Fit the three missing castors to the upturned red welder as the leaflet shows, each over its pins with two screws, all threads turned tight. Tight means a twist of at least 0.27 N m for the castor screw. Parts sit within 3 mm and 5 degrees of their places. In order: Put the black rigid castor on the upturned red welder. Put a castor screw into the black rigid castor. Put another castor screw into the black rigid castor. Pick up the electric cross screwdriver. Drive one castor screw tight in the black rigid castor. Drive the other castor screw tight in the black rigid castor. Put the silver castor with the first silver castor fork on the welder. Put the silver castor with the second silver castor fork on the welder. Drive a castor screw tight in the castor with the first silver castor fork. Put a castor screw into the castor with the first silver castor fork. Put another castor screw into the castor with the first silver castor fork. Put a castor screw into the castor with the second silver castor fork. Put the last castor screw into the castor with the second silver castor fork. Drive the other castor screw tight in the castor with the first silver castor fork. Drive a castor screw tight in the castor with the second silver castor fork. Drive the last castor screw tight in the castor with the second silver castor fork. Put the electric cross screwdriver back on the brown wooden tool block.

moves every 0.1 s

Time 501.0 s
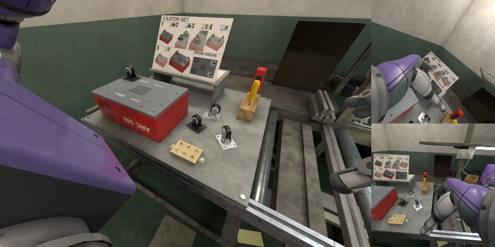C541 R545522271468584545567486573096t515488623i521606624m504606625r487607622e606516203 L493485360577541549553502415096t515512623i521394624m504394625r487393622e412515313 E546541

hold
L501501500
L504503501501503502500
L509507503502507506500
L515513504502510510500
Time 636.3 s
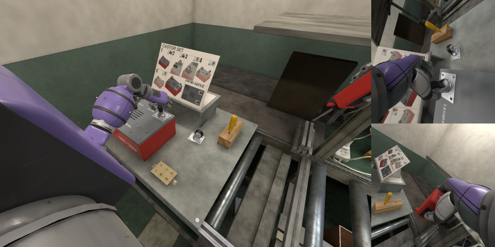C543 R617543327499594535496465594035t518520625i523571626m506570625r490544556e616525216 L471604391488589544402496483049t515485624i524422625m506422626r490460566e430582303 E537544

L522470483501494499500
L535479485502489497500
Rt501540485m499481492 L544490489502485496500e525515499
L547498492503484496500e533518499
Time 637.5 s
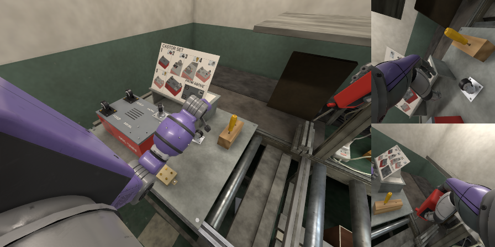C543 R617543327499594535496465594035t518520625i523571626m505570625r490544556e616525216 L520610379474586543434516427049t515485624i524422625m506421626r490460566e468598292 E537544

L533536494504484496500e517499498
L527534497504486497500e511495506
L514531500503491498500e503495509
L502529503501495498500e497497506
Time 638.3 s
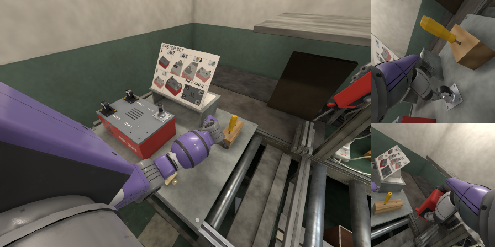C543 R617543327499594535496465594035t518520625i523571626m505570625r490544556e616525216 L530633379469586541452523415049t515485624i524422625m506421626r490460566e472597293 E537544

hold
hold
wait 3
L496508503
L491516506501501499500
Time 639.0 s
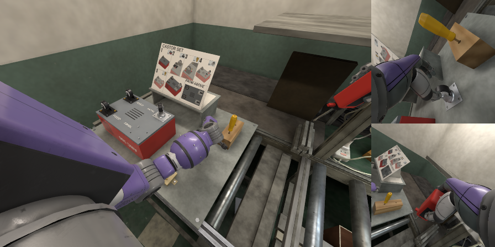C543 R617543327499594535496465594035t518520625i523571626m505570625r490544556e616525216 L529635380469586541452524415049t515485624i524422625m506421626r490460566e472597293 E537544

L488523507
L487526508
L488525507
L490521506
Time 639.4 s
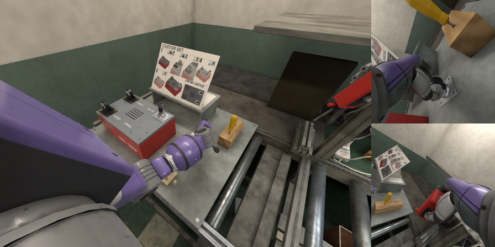C543 R617543327499594535496465594035t518520625i523571626m505570625r490544556e616525216 L523646383470586542452524416049t515485624i524422625m506421626r490460566e470597293 E537544

L492516504
L494511503
L496507501
L499502500
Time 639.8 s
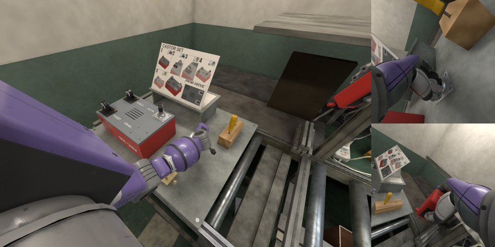C543 R617543327499594535496465594035t518520625i523571626m505570625r490544556e616525216 L521650384470586542452525416049t515485624i524422625m506421626r490460566e470597293 E537544

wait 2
L500500500t500497500i500503500m500503500
Lt500495500i500505500m500506500
Lt500495500i500505500
Lt500496500i500505500m500506500
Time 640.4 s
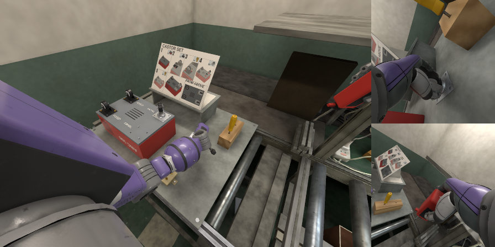C543 R617543327499594535496465594035t518520625i523571626m505570625r490544556e616525216 L521650384470586542452525416040t515481624i524426625m506427626r490460566e470597293 E537544

Lt500496500i500505500m500506500
Lt500496500i500505500m500506500
Lt500496500i500505500m500501499
Lt500496500i500505500
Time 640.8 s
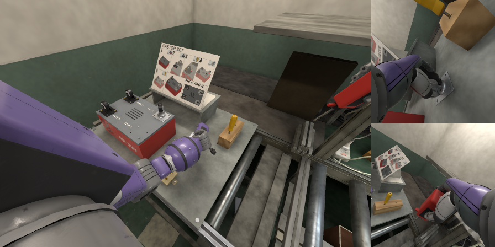C543 R617543327499594535496465594035t518520625i523571626m505570625r490544556e616525216 L521650384470586542452525416031t515477624i524432625m506431626r490460566e470597293 E537544

Lt500501500i500505500
Lt501493499i499503499m500506499
Lt502478494i498510497m500513496r500499498
Lt504464486i498516494m499518493r500500497
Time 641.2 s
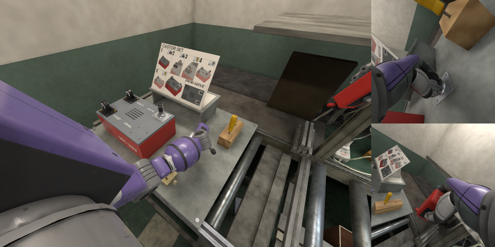C543 R617543327499594535496465594035t518520625i523571626m505570625r490544556e616525216 L521650384470586542452525416028t515476624i523434625m506432625r490460565e470597293 E537544

Lt504462484i498518493m499518492r500500497
Li498519493m499520492r500500497
Lr500500497
Lt504470489i497516495m500517494r500500497
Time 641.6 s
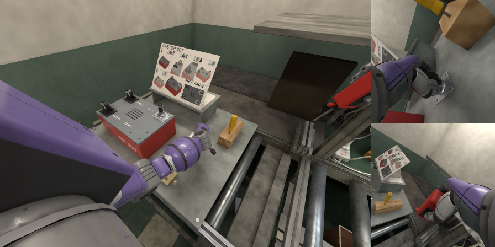C543 R617543327499594535496465594035t518520625i523571626m505570625r490544556e616525216 L521650384470586542452524416026t514474624i524435625m506432625r490460561e470597293 E537544

Lt503474491i497514496m500515495r500499497
L500498500r500499497
L497489498t504473491
L492478495r500499498
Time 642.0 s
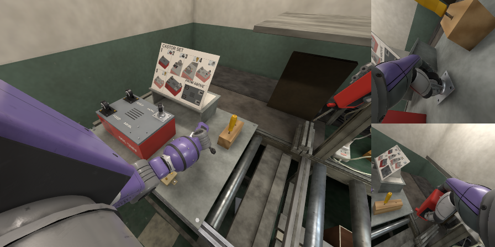C543 R617543327499594535496465594035t518520625i523571626m505570625r490544556e616525216 L520647383470586542452524416026t516475624i523435625m507433625r490459557e468598293 E537544

L484470489t503469489i498515495m499516494
L476466482t501470489m499514494r500499499e463503492
L470465479500501500500t502467487i498516494m499515493r500499499
L468465477500502500500t502463485i498518493m498517492
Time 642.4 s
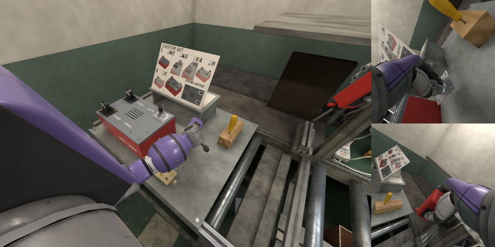C543 R617543327498594535496465594035t518520625i523571626m505570625r490544556e616525216 L510633376471586543451525417026t517475624i523435625m507434625r490457556e454599290 E537544

L467465476500502501500t502462484i498519493m498518492
L466465477500502501500
L466465477500502500500
L466465477500502500500
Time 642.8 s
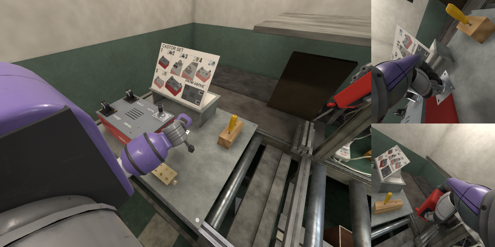C543 R617543327498594535496465594035t518520625i523571626m505570625r490544556e616525216 L495617365473586544448525419025t516475624i524435625m505434625r490457556e435596285 E537544

L466466477500502501500
L464467479500502501500
L460470484499502500500
L455473488499503500500
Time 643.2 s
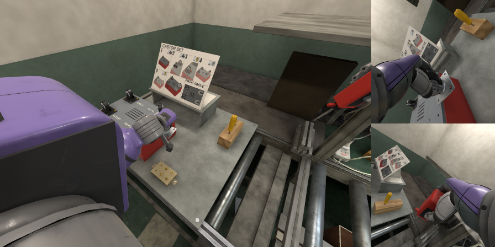C543 R617543327498594535496465594035t518520625i523571626m505570625r490544556e616525216 L479604357475586544444525421025t516475624i524435625m505434625r490457556e417587279 E537544

L451480496500503501500
L449485503500502501500
L451490507500502500500t501461484i497518494
L454495509
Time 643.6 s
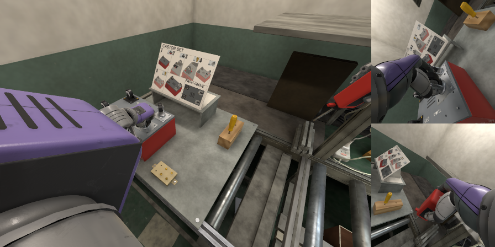C543 R617543327498594535496465594035t518520625i523571626m505570625r490544556e616525216 L457598359476586545441525423025t516475624i523435625m505434625r490457556e401574269 E537544

L464506508501501501500
L475516506
L486519503
L495518501500500500500
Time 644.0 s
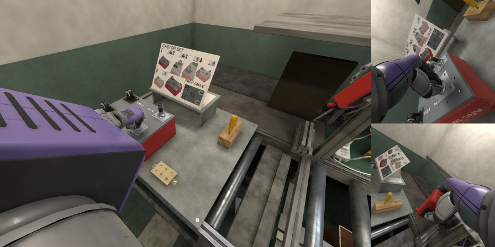C543 R617543327499594535496465594035t518520625i523571626m505570625r490544556e616525216 L448605361476585546440525424025t515475624i522435625m505434625r490457556e398572262 E537544

L500511500
hold
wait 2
Lt501462483
hold
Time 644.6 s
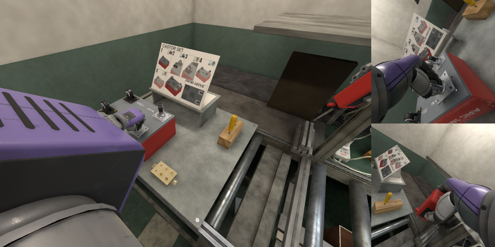C543 R617543327499594535496465594035t518520625i523571626m505570625r490544556e616525216 L448607361476586546440525424025t515475624i522435625m505434625r490457556e399573261 E537544

hold
L500501500499501501500
L500502500498502502500
L501504500497502502500e496491510
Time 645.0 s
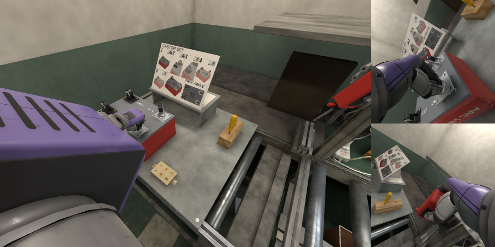C543 R617543327499594535496465594035t518520625i523571626m505570625r490544556e616525216 L448608361476586545439523424025t514475624i522435625m505434625r490457556e398572263 E537544

L501504501497502503500
L501504501497502503500
L501504500
L500504500498501501500
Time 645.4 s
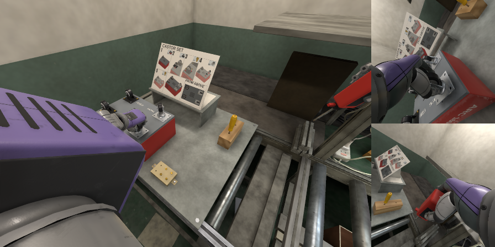C543 R617542327499594535496465594035t518520625i523571626m505570625r490544556e616525216 L448610361474587542436517425025t514475624i522435625m505434625r490457556e397569266 E537544

L500504500
L500504500500500500500
L500504499
L500504499
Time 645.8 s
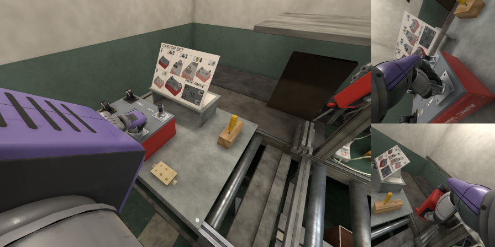C543 R617542327499594535496465594035t518520625i523571626m505570625r490544556e616525216 L448612361474587542436516425025t514475624i522435625m505434625r490457556e397569266 E537544

L500504500
L500503500
hold
L500499500
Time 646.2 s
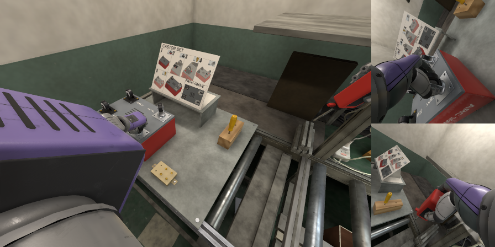C543 R617543327499594535496465594035t518520625i523571626m505570625r490544556e616525216 L449613361474587542436517425025t514475624i522435625m505434625r490457556e398570266 E537544

hold
hold
hold
hold
hold
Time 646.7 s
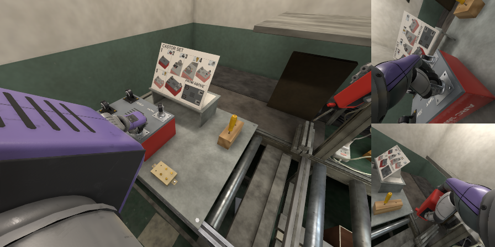C543 R617542327499594535496465594035t518520625i523571626m505570625r490544556e616525216 L448613361474587542436517425025t514475624i522435625m505434625r490457556e398570266 E537544

L498500499500508500500
Rt501540485i499479493m500481493 L497500498500515500500t501462484
L497500498500518500500
L498500498500518500500
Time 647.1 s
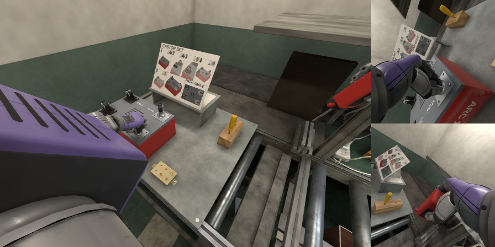C543 R617542327499594535496465594035t516520624i524571625m506571626r490544556e616525216 L448613361484587547421517441025t514475624i522435625m505434625r490457556e392560267 E537544

L498500498499518500500e488457516
L498500498499517500500e492457520
L498500499500515500500e496466517
L498501499500512501500e499482510
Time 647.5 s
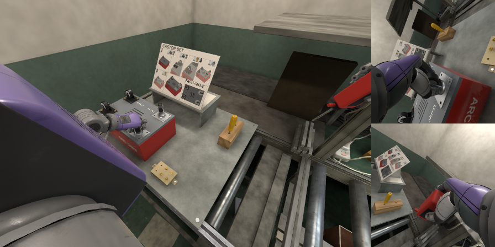C543 R617543327499594535496465594035t516520624i525570625m506571626r490544556e616525216 L448613360495587549409517462025t513475624i522436625m505434625r490457556e389542274 E537544

L498501500500510501500
L496500500499512501500
Rt504540485m499480492 L496500500499515500500
L499500499500513499500e504529490
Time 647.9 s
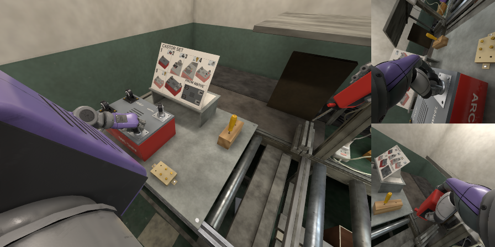C543 R617542327499594535496465594035t516520624i525571625m507571626r490544556e616525216 L447612360504587549404517479025t513475624i522436625m505434625r490457556e389546274 E537544

hold
hold
hold
Rt505540485 Lt501466487i499516494m501516493
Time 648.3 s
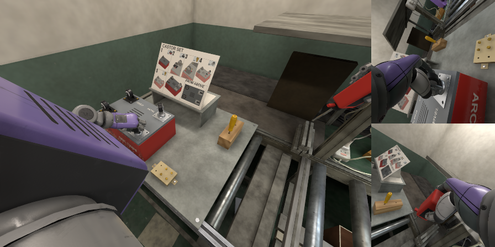C543 R617543327499594535496465594035t516520625i525571625m507571626r490544556e616525216 L447613360506587549403517482025t513475624i522436625m505434625r490457556e390550272 E537544

L500500500t500484496i500507498m501508498
Lt500501500i500499500m499500500
Lm499499500
Lt500501500i499498500m499498500
Lt500501500i499498500m500498500
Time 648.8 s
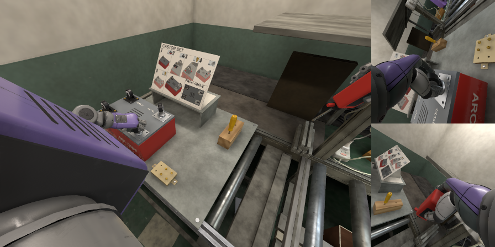C543 R617543327499594535496465594035t518520625i525571625m507570626r490544556e616525216 L447613360506587549403517482031t513478624i522434625m505432625r490457556e390550273 E537544

Lt500503499i500496500m500496500
Lt501508499i501491500m500491500r500502504
Lt502508500i501489500m501490500r500501505
Lt502505500i501492500m501494500r500501505
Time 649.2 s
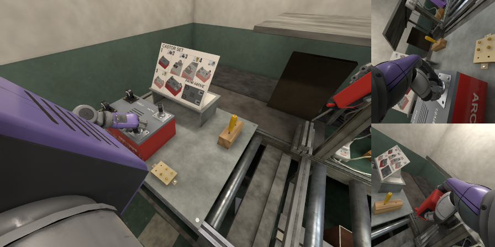C543 R617543327499594535496465594035t518520625i525571625m507570626r490544556e616525216 L447613360506587549403516482048t514486624i523423625m505422625r490458560e390549273 E537544

Lt501501501m501498500r500501506
hold
Lr500501504
L501495497
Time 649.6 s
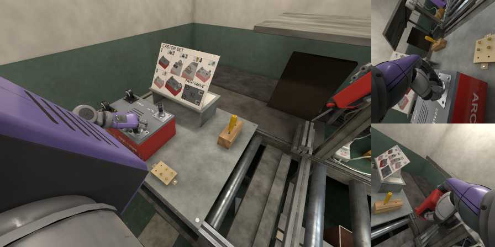C543 R617543327499594535496465594035t518520625i525571625m507570626r490544556e616525216 L447613360506587549403516482049t515486625i523421625m506421625r490460565e390549273 E537544

L502487493e498502488
L502480489e499508482
L503475487e500511480
L503475488e500509482
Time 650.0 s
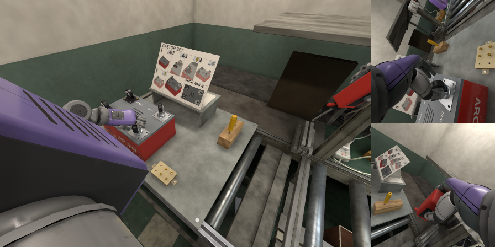C543 R617542327499594535496465594035t518520625i525571625m507570626r490544556e616525216 L448603355506587549403517482049t515486625i523421625m506421625r490460566e389552266 E537544

L502478489e501509485
Rt505540485i497479493 L502482490e503511488
L502484492e504513490
L501490495e503510493
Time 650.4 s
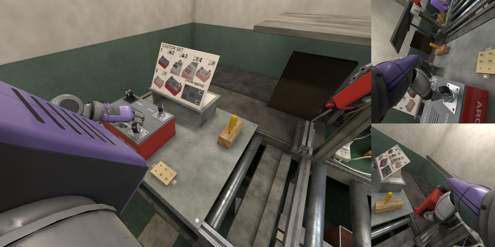C543 R617542327499594535496465594035t520520625i524571625m506569626r490544556e616525216 L449595351506587549403517482049t515486625i523421625m506421625r490460566e390556260 E537544

Le501503499
hold
hold
Rt501540485
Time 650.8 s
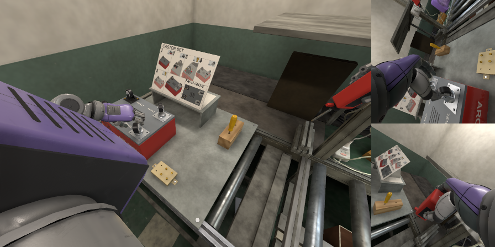C543 R617543327499594535496465594035t521520625i524571625m506569626r490544556e616525216 L449595351506587549403516482049t515486625i523421625m506421625r490460566e391558260 E537544

hold
Li500499500
Lt500504500i500494501m500497500r500501502
Lt500512501i499488502m500489501r500503517
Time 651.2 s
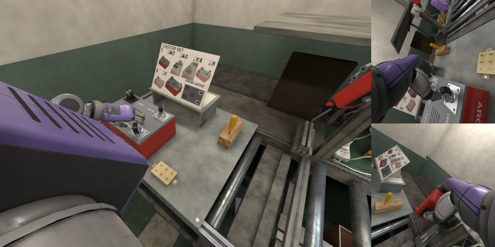C543 R617543327499594535496465594035t521520625i524571625m506569626r490544556e616525216 L449595351506587549403516482054t515488625i523417626m506420625r490461568e391558260 E537544

Rt500540485 Lt500521500i498480500m499480501r498483545
Lt500521498i498481498m498478500r497450552
Lt500514497i499487497m498484498r498435534
Lm499492499r500458510
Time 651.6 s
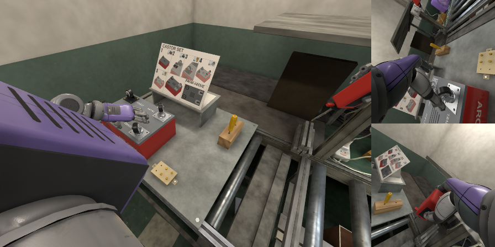C543 R617543327499594535496465594035t520520625i524571625m506569626r490544556e616525216 L449595351506587549403516482096t515511623i521396625m504395625r487407624e391558260 E537544

Lr501481498
Lr500491498
hold
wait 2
Lr500499500
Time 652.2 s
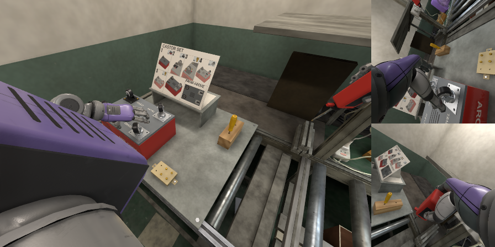C543 R617543327499594535496465594035t520520625i524571625m506569626r490544556e616525216 L449595351506587549403516482096t515512623i521395624m504394625r488394622e391558260 E537544

Rt500540485
hold
hold
hold
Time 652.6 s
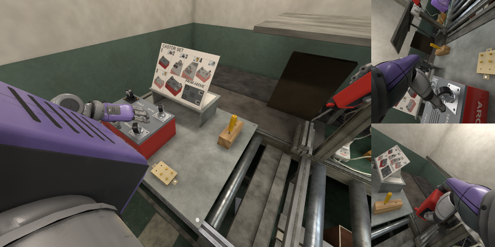C543 R617543327499594535496465594035t519520625i524571625m506569626r490544556e616525216 L449595351506587549403516482096t515512623i521395624m504394625r488393622e391558260 E537544

hold
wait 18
L509499494498497499500t500490502i500509502m500504500r500505500e502505498
L518499489496494499500t500485502i500515502m500510500r500510500e503508498
L524501485493491499500t500485501i500515501m500511500r500512500e502507499
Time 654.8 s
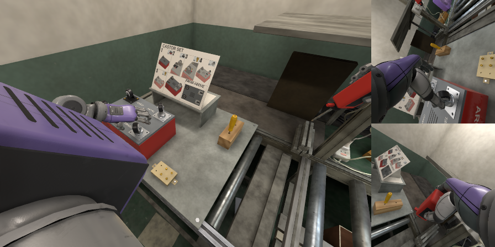C543 R617543327499594535496465594035t519520625i524571625m506569626r490544556e616525216 L453595349504589546404517477088t515504625i521404626m504398626r488398622e391559260 E537544

L526505483491489498500t500489500i500510500m500511500r500512500
L527512483490487498500t500491500i500510500m500512500r500512500
L526518484490487497500t500488500i500511500m500512500r500512500
L524525486490486497500t500488500i500510500m500512500r500512500
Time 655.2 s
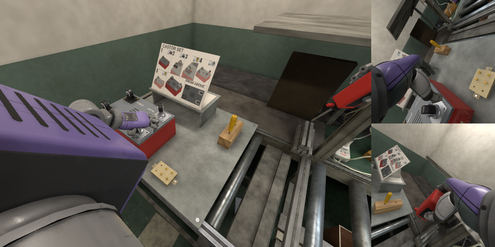C543 R617543327499594535496465594035t519520625i524571625m506569626r490544556e616525216 L464600341500594533410515458058t515489625i521418626m504414626r488414622e393563262 E537544

L520532488490486497500t500490500i500511500m500512500r500512500
L516536490490487497500t500491500i500513500m500512500r500512500
L515539491489487497500t500491500i500512500m500513500r500512500
L515541492489487497500t500490500m500511500r500510500
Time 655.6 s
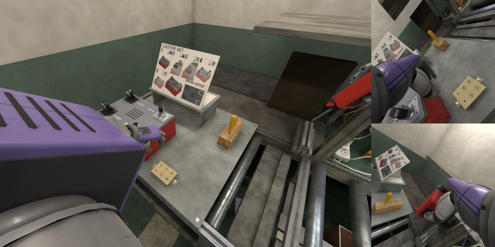C543 R617543327499594535496465594035t519520625i524571625m506569626r490544556e616525216 L472616336498598517422510438030t515477625i521434626m504430626r488430622e400574263 E537544

L514542492490487498500t501492498i499507498m500503499
L513540492491488498500t500499500i500501500m500502500r500502500
Rt500540485 L511537493492489498500t500497499i500502499m500502499r500501500
L507533495495493499500t501485495i500508497m500506498
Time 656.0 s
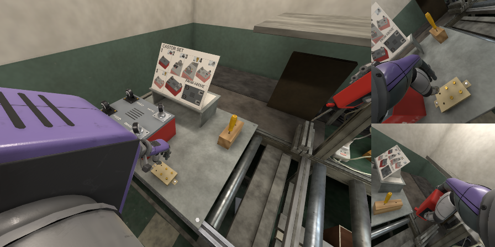C543 R617543327499594535496465594035t519520625i524570625m506569626r490544556e616525216 L478635332499600503435502424019t515471624i521438625m504435625r488436622e410586260 E537544

L504530497498497499500t500499500i500499500m500502500
L502525499t500497499i500501500m500501500
L500519500t499508503i500494502m500498501
L499510500500500500500
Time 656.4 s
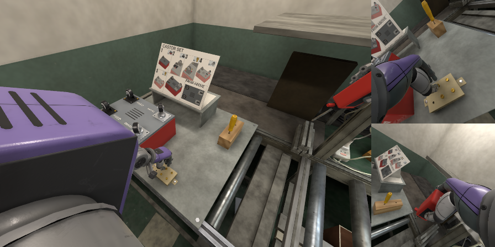C543 R617543327499594535496465594035t517519625i524570625m506570626r490544556e616525216 L479646332500600501438501422012t515465623i521440625m504438625r488436622e413589258 E537544

hold
hold
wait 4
L500501500
L501503500
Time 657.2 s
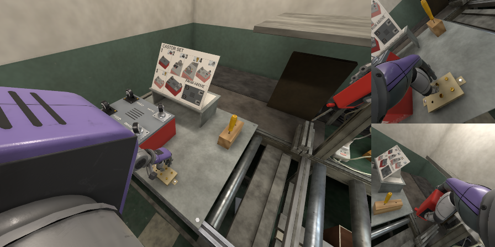C543 R617543327499594535496465594035t517519625i524570625m506570626r490544556e616525216 L479646331500600500438500422018t514470625i521437625m504437625r488436622e414589258 E537544

L501504500
L501504500
Rt503541485i497480494 L501505500
L500505500
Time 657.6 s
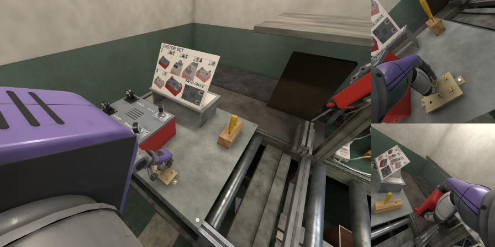C543 R617543327499594535496465594035t518520625i524570625m506570626r490544556e616525216 L480649331500600500438500422018t514470625i521437625m504437625r488436622e415590258 E537544

L500504500
L500504500
L500505500
L500505500
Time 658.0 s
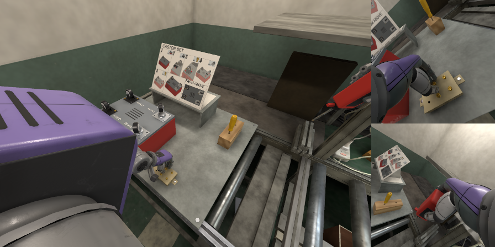C543 R617543327499594535496465594035t518520625i523571625m506569626r490544556e616525216 L480651331500600500438500422018t514470625i521437625m504437625r488436622e415590258 E537544

L500504500
L500500500
hold
Lt501500500
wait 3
Lt500498500i500501500r500501500
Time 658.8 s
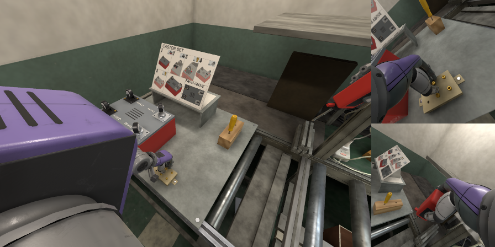C543 R617543327499594535496465594035t518520625i523571625m506569626r490544556e616525216 L480651332500600500438500422018t515470625i521437625m504437625r488436622e415591258 E537544

Lt500494500i500505500m500504500r500505500
hold
Lt500494500i500506500m500505500r500505500
Lt500494500i500506500m500505500r500505500
